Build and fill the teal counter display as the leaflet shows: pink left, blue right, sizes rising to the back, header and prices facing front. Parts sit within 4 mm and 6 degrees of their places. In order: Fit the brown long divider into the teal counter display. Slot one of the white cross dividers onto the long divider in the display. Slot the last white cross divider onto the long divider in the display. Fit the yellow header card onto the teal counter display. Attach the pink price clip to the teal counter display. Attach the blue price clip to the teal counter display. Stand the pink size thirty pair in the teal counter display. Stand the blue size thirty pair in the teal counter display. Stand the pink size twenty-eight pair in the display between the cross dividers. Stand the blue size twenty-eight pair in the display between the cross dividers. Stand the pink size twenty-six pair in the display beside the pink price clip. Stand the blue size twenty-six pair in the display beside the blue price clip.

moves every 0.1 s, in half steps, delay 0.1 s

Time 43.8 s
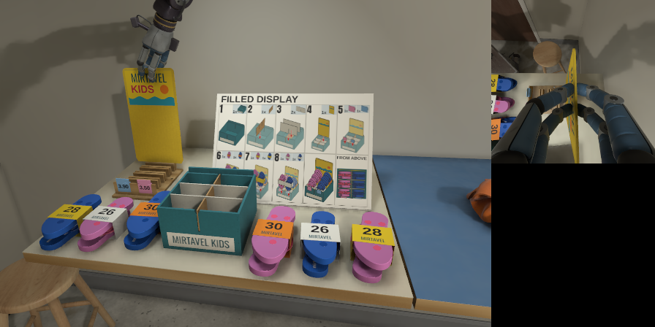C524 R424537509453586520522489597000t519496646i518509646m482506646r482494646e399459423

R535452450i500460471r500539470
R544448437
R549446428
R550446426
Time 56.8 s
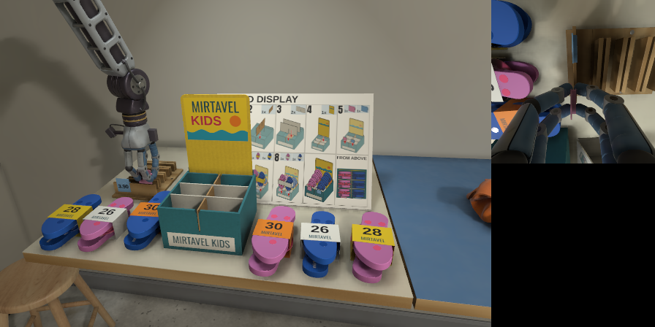C524 R426597461500600500521500598001t519492646i518509646m482508646r482491646e396452419

R556440432
R553450423
R548466412
R542480404
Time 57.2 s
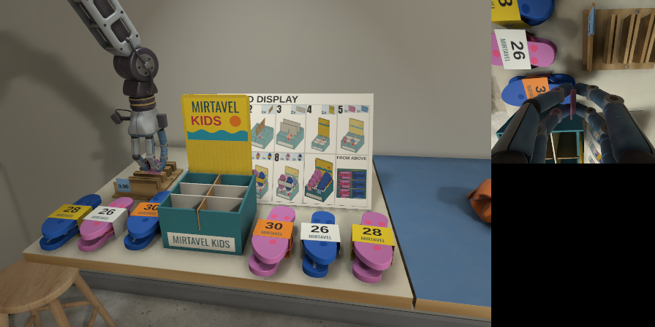C524 R436586448500600500521500598001t519492646i518509646m482508646r482491646e399445409

R537492399
R536496396498498499500
R536496396
R536496398
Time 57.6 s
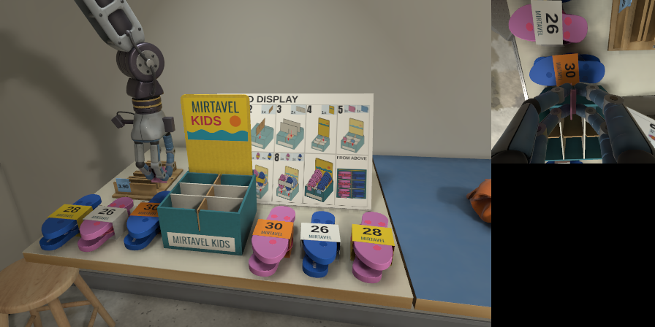C524 R444583427500600500521500598001t519492646i518509646m482508646r482491646e404440396

R541500408
R545504420
R543508445
R533508469
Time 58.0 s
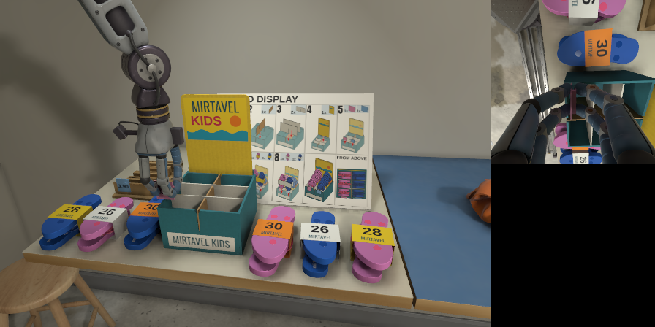C524 R454583406499600500521500598001t519492646i518509646m482508646r482491646e411439383

R519506487
hold
hold
hold
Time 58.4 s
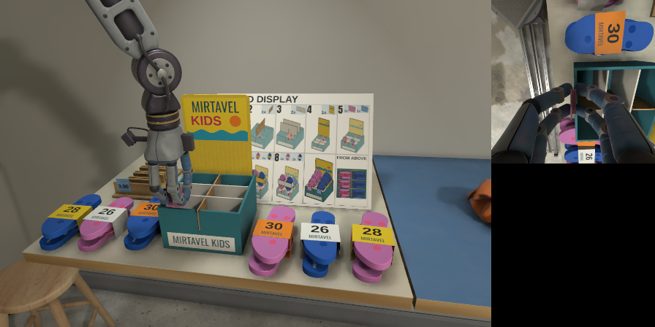C524 R457584403500600500521500598001t519492646i518509646m482508646r482491646e412440383

hold
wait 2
R502506501
R502512501502498501500
R501514503
